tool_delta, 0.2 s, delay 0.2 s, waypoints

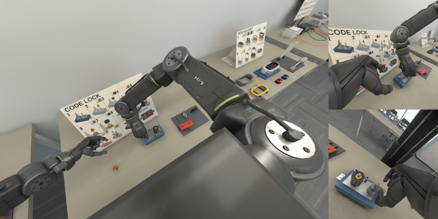R -102 592 250, 9 99 11, 49 6 -87, 14, tips 14 21 91, 14 58 92, 6 37 62, -9 34 55, -18 33 50. L -253 494 149, 75 64 15, 19 0 -98, 25, tips 13 -14 104, 13 -66 106, 5 -36 62, -9 -34 56, -18 -33 50. Base. Camera 688, 0 83 57, 100 0 0

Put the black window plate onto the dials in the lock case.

R505499468500500500501t500499500i500501500m500500500r500500500l500500500 L501500500500500500501t500500500i499499500m500500500r500500499l500500500 B500500500
